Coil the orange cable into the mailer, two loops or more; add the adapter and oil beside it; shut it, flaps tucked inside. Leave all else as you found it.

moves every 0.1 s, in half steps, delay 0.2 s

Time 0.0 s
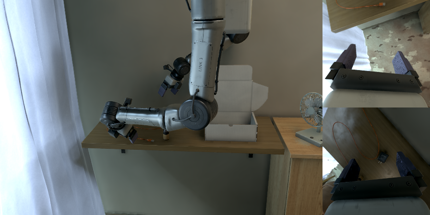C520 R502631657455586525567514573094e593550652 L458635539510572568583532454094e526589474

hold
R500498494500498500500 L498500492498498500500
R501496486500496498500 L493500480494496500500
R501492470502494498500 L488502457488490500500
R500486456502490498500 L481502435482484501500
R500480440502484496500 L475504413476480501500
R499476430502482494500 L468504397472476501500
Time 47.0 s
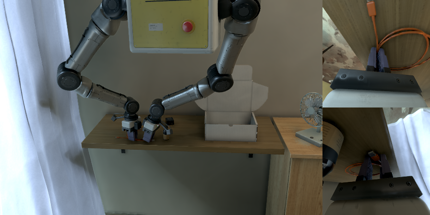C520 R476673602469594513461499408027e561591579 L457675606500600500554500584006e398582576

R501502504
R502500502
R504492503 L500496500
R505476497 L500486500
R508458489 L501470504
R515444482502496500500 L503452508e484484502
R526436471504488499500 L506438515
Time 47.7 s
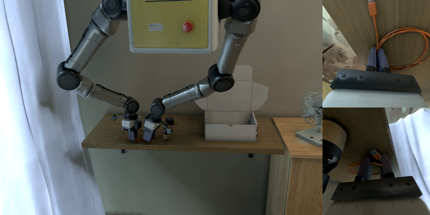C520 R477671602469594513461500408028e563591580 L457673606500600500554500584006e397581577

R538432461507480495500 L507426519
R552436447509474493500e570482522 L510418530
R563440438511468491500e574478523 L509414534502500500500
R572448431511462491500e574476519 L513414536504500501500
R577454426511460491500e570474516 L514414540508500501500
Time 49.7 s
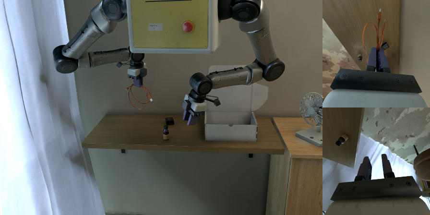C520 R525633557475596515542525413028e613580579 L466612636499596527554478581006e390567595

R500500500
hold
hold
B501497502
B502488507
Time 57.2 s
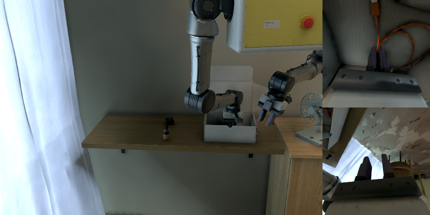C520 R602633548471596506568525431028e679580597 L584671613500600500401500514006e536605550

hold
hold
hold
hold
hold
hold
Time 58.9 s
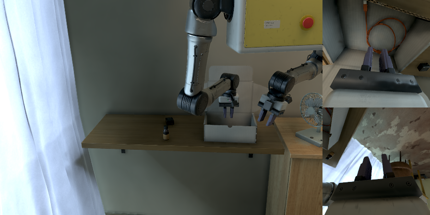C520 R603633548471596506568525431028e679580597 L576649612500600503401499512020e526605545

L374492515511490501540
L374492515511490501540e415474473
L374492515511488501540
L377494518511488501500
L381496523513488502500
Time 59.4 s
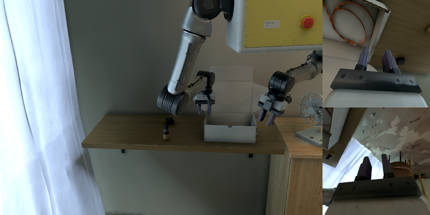C520 R602633548471596506568525431028e679580597 L542645615498599512400498502045e502599537

L391504535513490502500
L406512553512490499500
L426524575512488499500
L451534594512488499500
L470542599512490499500
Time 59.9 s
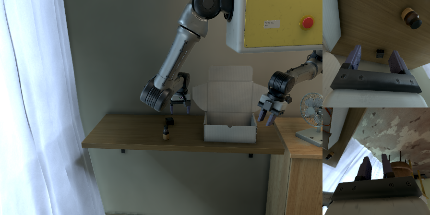C520 R602633548471596506568525431028e679580597 L516645623496598521400498493072e492594536

L485540596512490499500
L494532575509492500500
L498524553
L499514529502498501500
L501506512
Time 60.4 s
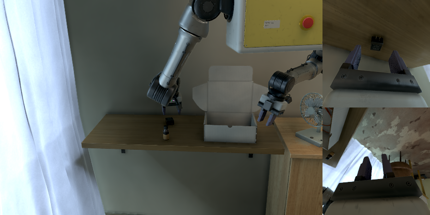C520 R602633548471596506568525431028e679580597 L508654645495595529401500483072e499595552

hold
hold
hold
hold
L498506504
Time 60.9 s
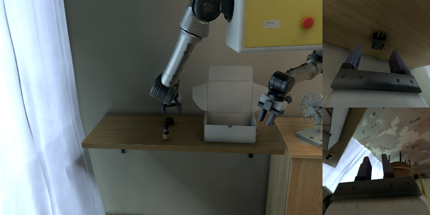C520 R602633548471596506568525431028e679580597 L508656649495595530402500483072e500595556

L495512506500498500500
L493522510500496500500
L491532513
L490540515500496500500
L492542516
L495538515
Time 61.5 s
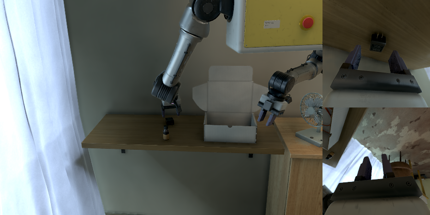C520 R602633548471596506568525431028e679580597 L506661651494595530402500481072e502595559

L496532512
L498522508
L500514504
L499506502
hold
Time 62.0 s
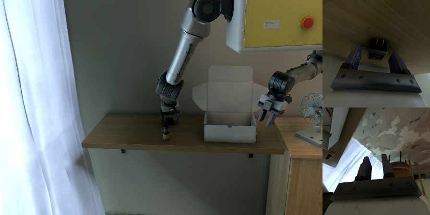C520 R602633548471596506568525431028e679580597 L505670654494595530402500480072e506594565

hold
L501500498500500500460
L500500500500500500460
L500500500500500500460
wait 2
L500500500500500500460
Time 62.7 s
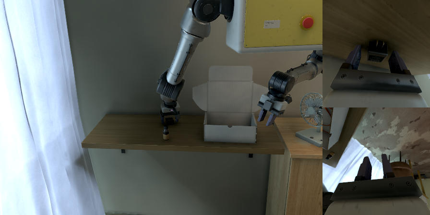C520 R602633548471596506568525431028e679580597 L505671655494595530402500480072e507594566

L500500500500500500460
L500500500500500500460
L500500500500500500490
L500500500500500500490
L500500500500500500490
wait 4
L500490500
L501478498
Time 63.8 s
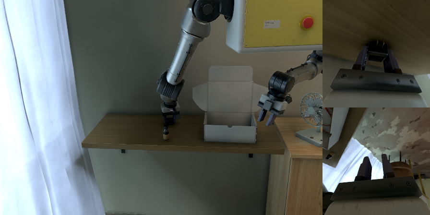C520 R602633548471596506568525431028e679580597 L505671655494595530402500480043e507594566

L500460496
L501446489499504502500
L505436473497514501500
L508434453496524503500
L512440428495534506500
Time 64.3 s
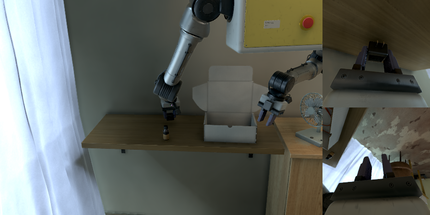C520 R602633548471596506568525431028e679580597 L505661653494595530402499482043e504594562

L517448412494540508500
L525454405493546510500
L532458406494550513500
L545464415497552514500
L563472429499554515500
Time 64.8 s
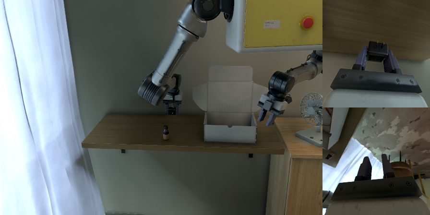C520 R602633548471596506568525431028e679580597 L510647633496596527401492515043e490592545

L583482446502554514500
L597490464502554510500
L609496479500552504500
L614500488496552500500
L616504491491552496500
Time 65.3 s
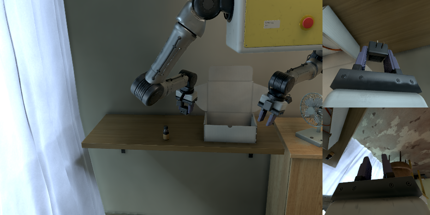C520 R602633548471596506568525431028e679580597 L529641619498596529420481557043e484589537

L616504491486552493500
L616504491487552491500
L616504491487552491500
L615504489489552490500
L615502489489552490500
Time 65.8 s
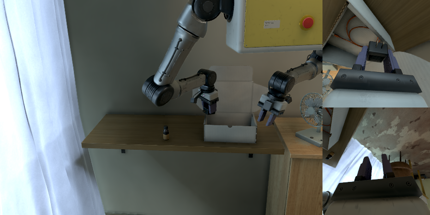C520 R602633548471596506568525431028e679580597 L558642616514597518454491588043e494593548

L615502491492552489500
L612502491495550488500
L603504491496546489500
L587502492498540490500
L563500496499528493500
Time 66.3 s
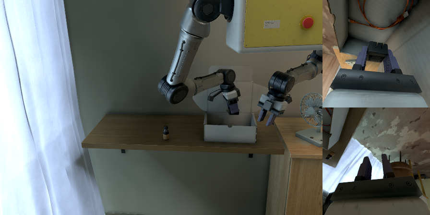C520 R602633548471596506568525431028e679580597 L588643614527596501498500600043e509596562

L539500497500518496500
L520502496
hold
hold
hold
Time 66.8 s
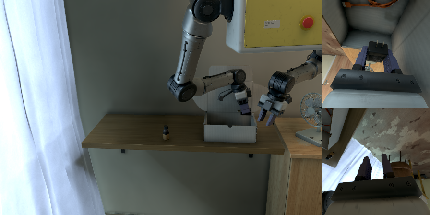C520 R602633548471596506568525431028e679580597 L600644612530595495517500599043e519597568

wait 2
L500510500
L497524501
L498546499
L498562499
L498574499
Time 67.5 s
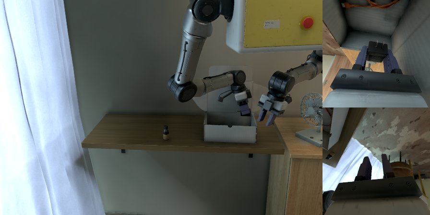C520 R602633548471596506568525431028e679580597 L600647613530595495517500599043e519597568

L498578499
L496570500
L495556502
L492538503
L492524503
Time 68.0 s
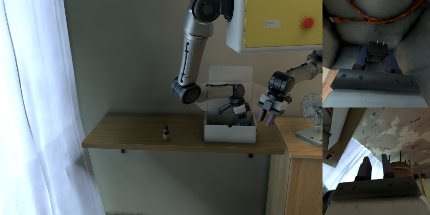C520 R602633548471596506568525431028e679580597 L599663612530595495517500599043e523599566

L491512500
L493506501
L495502502
hold
hold
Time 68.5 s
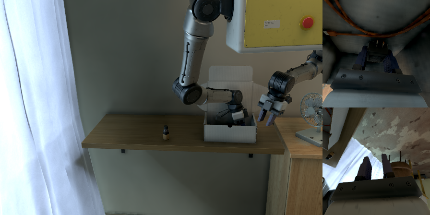C520 R602633548471596506568525431028e679580597 L597670613530595495516500599043e524599566

hold
L500500500500502500512
hold
L500500500500500500500
hold
hold
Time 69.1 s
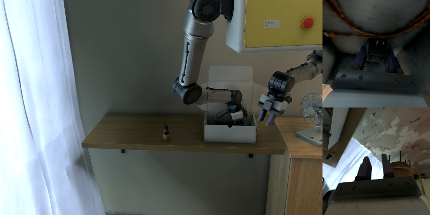C520 R602633548471596506568525431028e679580597 L597670613530595495517500598053e524599566

hold
L501494498
L503482499
L503462499
L504438500
L503422499500498500500
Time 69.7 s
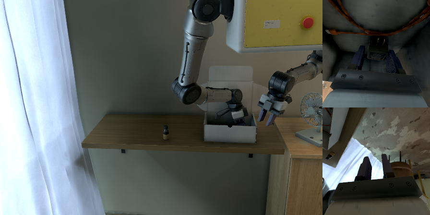C520 R602633548471596506568525431028e679580597 L597667613530595495517500599055e523599566

L496412500499492502500
L479418498497482505500
L453436496496466509500
L425462494493450510496
L399482492492434512500
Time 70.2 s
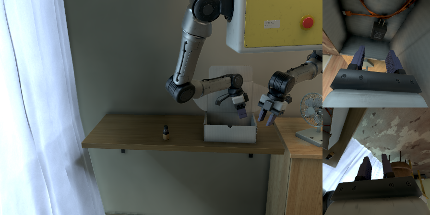C520 R603633548471596506568525431028e679580597 L595647612529596497508501600055e517597566

L381494492493426514500e443502431
L377498492495420515500
L377500492498420513500
L377500492501418512500
L374500492502418510500
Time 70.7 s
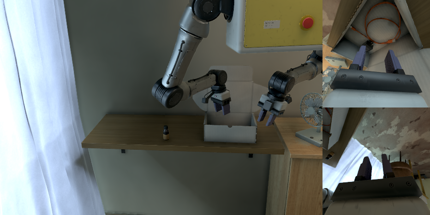C520 R602633548471596506568525431028e679580597 L568643611517598506449504586051e503597552

L375500491505418507500
L376504489506420505500
L379506486509420504500
L380510484513420502500
L380516480515420501500
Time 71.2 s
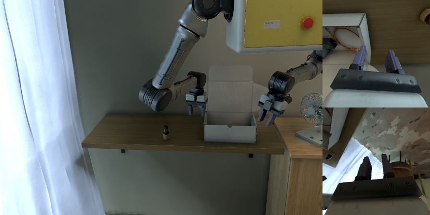C520 R602633548471596506568525431028e679580597 L536643608503599516405497530051e492594533

L386520476513424500500
L402520477514432498500
L424516482514448498500
L448512487509464500500
L470506494504480500500
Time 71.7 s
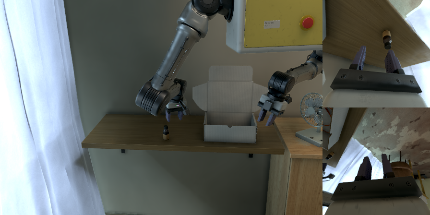C520 R602633548471596506568525431028e679580597 L508647603489596526406499465051e490591515

hold
L498502499502498501500
L502500501
L502500501500500500500
hold
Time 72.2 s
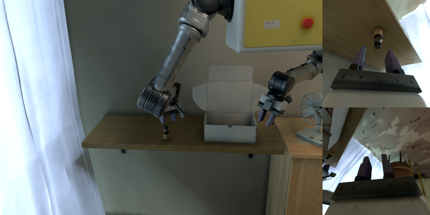C520 R602633548471596506568525431028e679580597 L502649602485595528411500453051e492591510

hold
hold
L496508503
L494516504
L490528506
L489536508
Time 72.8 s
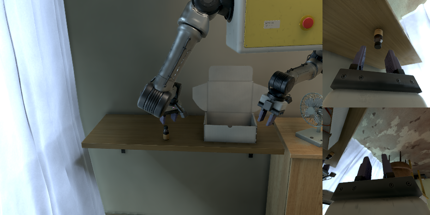C520 R602633548471596506568525431028e679580597 L502649602486595527411500454051e492591510

L488542510
L490540511
L494528508
L495518506
hold
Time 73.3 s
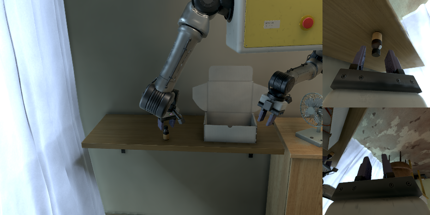C520 R602633548471596506568525431028e679580597 L499658604486595527411500454051e493593513

hold
hold
L500500500500500500460
L500500500500500500460
L500500500500500500460
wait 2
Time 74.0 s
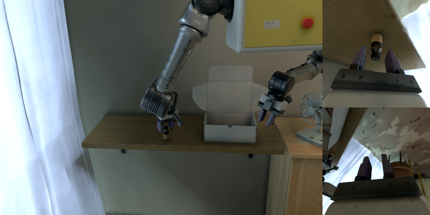C520 R602633548471596506568525431028e679580597 L499660605486595527411500454051e494593515

L500500500500500500460
L500500500500500500465
hold
hold
hold
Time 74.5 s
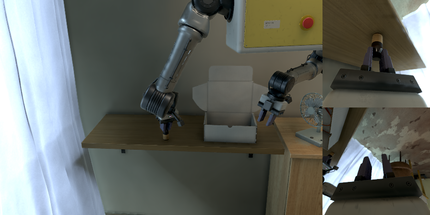C520 R602633548471596506568525431028e679580597 L499660605486595527411500454021e494593515

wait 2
L500490500
L500476500
L504458500500502500500
L513444502497508501500
L530434504496520500500
L548430506495530502500
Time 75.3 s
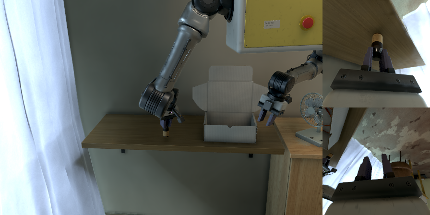C520 R602633548471596506568525431028e679580597 L499654605486595527411500455020e493592514

L572434507494544504500
L591442510493556505500
L600448510495562506500
L605454510499564506500
L610466504501566507500
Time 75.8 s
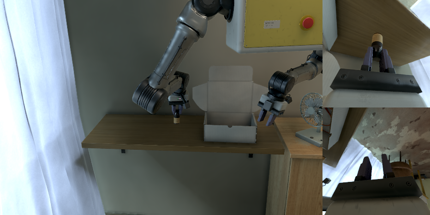C520 R602633548471596506568525431028e679580597 L516638606492596526401495489020e487590518

L612476500504566506500
L615488495500566504500
L615496489497566501500
L617502485492566498500
L618504483488568496500
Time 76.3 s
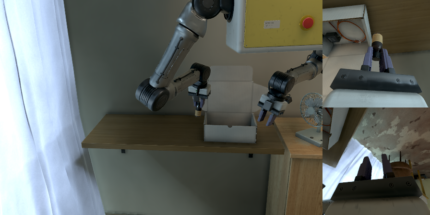C520 R602633548471596506568525431028e679580597 L544631606503596528412489546020e489592530

L618504483489568495500
L619504482490568493500
L617504481493568492500
L615504482496566491500
L604504485498560490500
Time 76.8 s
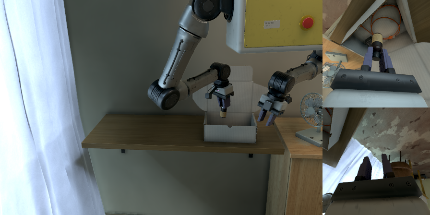C520 R602633548471596506568525431028e679580597 L575632602519597513453497588020e499597545

L589502487499552488500
L564502489500538491500
L541500494501524494500
L520500496
hold
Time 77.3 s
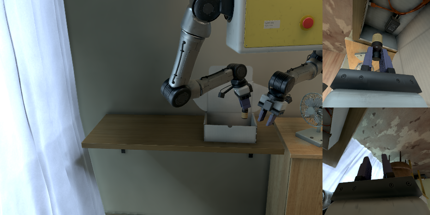C520 R602633548471596506568525431028e679580597 L597633599530595501497500600020e512599558

L500500500500500500500
hold
hold
L498510499
L498524499
L500546500
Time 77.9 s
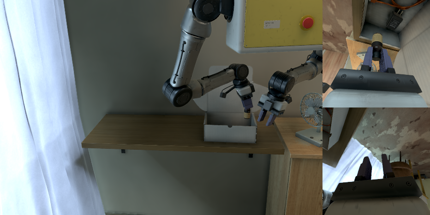C520 R602633548471596506568525431028e679580597 L599633598531595500500500600020e513599559

L500562500
L500574500
L499578502
L497570501
L496556500
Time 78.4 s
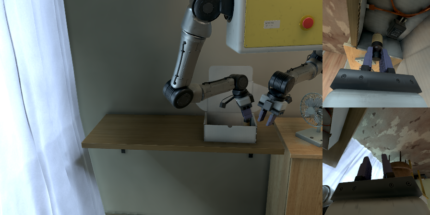C520 R602633548471596506568525431028e679580597 L599648598531595500500500600020e514600557

L493538501
L492524503
L492512503
L493506501
L496502500
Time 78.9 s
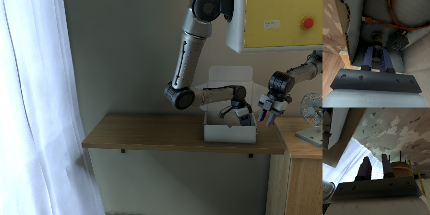C520 R602633548471596506568525431028e679580597 L597659599531595500500500600020e515600555

hold
hold
L500500500500500500517
hold
hold
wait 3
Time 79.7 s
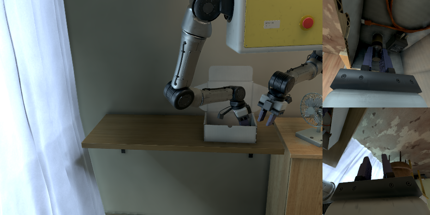C520 R602633548471596506568525431028e679580597 L596660599531595500499500600022e515600555

hold
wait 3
R503496508498502499500 L500488500
R506492519498506499500 L503472499
R512486533496512498500 L504448502
R518482545494518495508 L501430503
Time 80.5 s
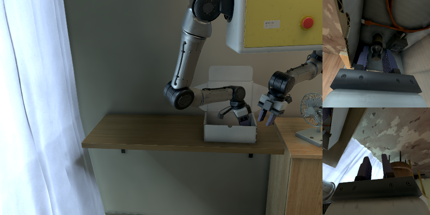C520 R603633548471596506567524430028e679580597 L596659599531595500500500600037e515600555

R521478560492522494500 L486416506499500502500
R523474570492524494500 L467414512500502504500
R526472573492526494500 L440422521501504507500
R527472572493526492500e538450522 L417436527500504509500e439472514
R527474572495526493500e537450521 L397444531500506509500
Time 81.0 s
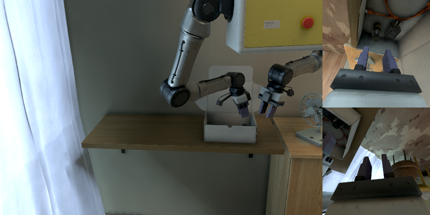C520 R607628561476597505556518419030e687572601 L594641600530596500500500600037e510598558

R526472573495526493500 L392448533502506510500
R526472573495526493500 L388448535502506510500
R527472572493526492500 L388448535501506512500
R527474572495526493500 L388448535499506511500
R526474573495526493500 L389448534499506511500
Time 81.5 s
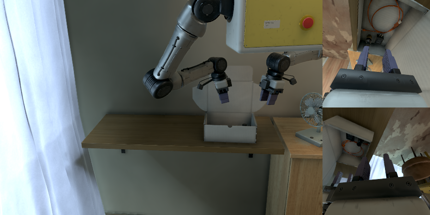C520 R614621580483599504537510408036e697560605 L569626608522598500505498600037e491588562

R524474573495526493500 L388450535502506510500
R523476574495528493500 L390450536502504510500
R520480575496528494500 L406456540501504512500
R519486577497528492500e505468512 L429464547499506511500
R516490580497526492500 L469480561499506511500
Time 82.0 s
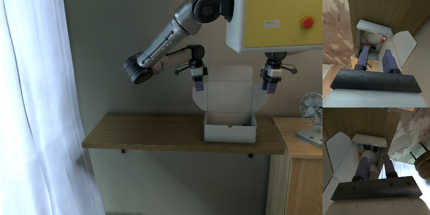C520 R620614598490600502514503401036e704550607 L540613617513599500510498600037e473572563

R512492578497526492500 L503494569501506512500
R511494571497524492500 L535510569501506512500
R510496561499520493500 L549516563500506509500
R506498546500514496500 L545516548501504507500
R505498530499510497500 L531510531
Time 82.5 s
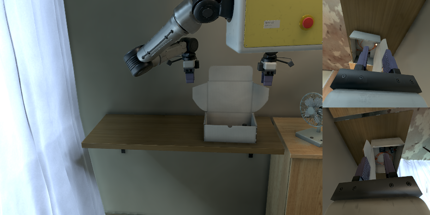C520 R624611618498600500491500400036e704544610 L534608632503600500515500599037e476569573

R503500513 L515506514501500503500
hold
hold
hold
hold
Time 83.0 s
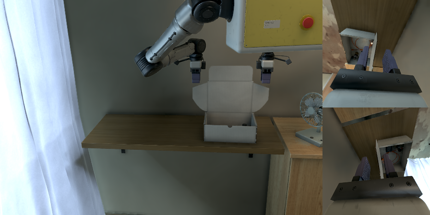C520 R625611625500600500483500401036e703543611 L541611639500600500517500599037e484571581

hold
R500508500 L500508500
R500516500 L500516500
R500530500 L501530498
R500540500 L501540498
R499546497 L500546500
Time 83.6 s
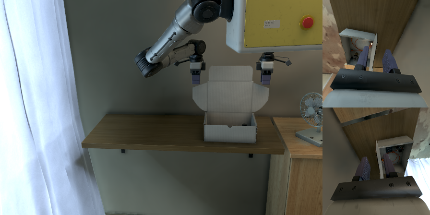C520 R625613625500600500483500401036e703544611 L541613639500600500517500599037e484572581

R499544497 L499542502
R500532500 L498534499
R501522503500500500472 L500522500500500500471
R500510500 L500512500
R500504500
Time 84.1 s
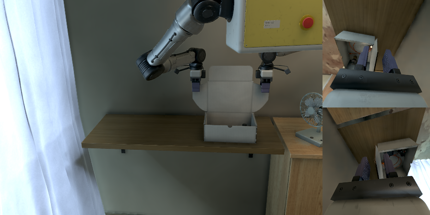C520 R625623625500600500483500401036e701549610 L541623639500600500517500599037e486575579

hold
hold
hold
hold
hold
